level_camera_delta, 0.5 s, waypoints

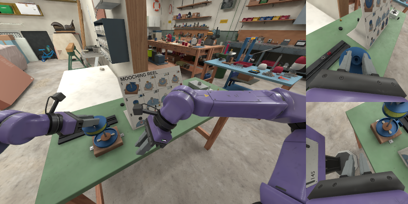R -43 333 193, -56 81 -15, -26 0 97, 18. L -266 328 320, 41 59 70, 87 -1 -50, 34. Base. Camera 495, 0 58 81, 100 0 0

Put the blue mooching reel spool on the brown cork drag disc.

R500500501500500501500 L524516502501501501491 B500500500
